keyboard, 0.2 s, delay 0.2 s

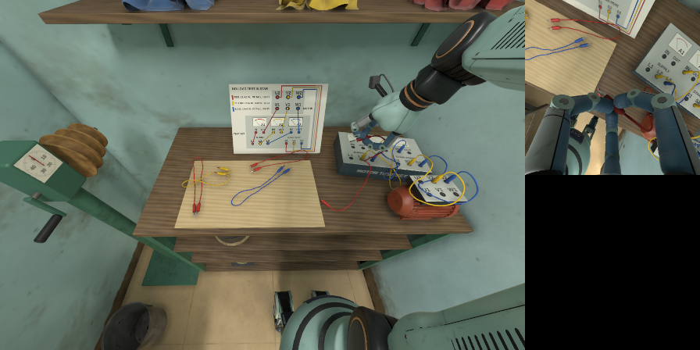R 285 335 386, -15 94 30, 99 17 -3, 6, tips 0 -7 129, 12 4 134, -12 6 134. Base. Camera 1521, 0 80 60, 100 0 0

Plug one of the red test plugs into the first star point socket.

> d52 r6 w15 k1 e5 l2 x6
